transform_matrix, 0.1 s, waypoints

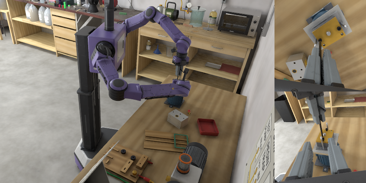R 541 -179 267, -4 95 -31, 100 4 0, 29. L 535 -39 249, 0 0 -100, 89 46 0, 8. Base. Camera 451 -1417 934, -11 84 -53, 98 17 6
right matrix: -0.017 0.999 -0.037 0.541 0.311 0.041 0.949 -0.179 0.950 0.004 -0.312 0.267; gripper: 0.029
left matrix: -0.464 0.886 -0.001 0.535 0.886 0.464 0.001 -0.039 0.001 -0.001 -1.000 0.249; gripper: 0.008
base: 0.000 0.000 0.000

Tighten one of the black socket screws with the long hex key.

right matrix: -0.018 0.999 -0.045 0.540 0.320 0.049 0.946 -0.178 0.947 0.003 -0.321 0.268
left matrix: -0.464 0.886 0.000 0.535 0.886 0.464 0.000 -0.039 0.000 0.000 -1.000 0.239; gripper: 0.000
base: 0.001 0.000 -0.001
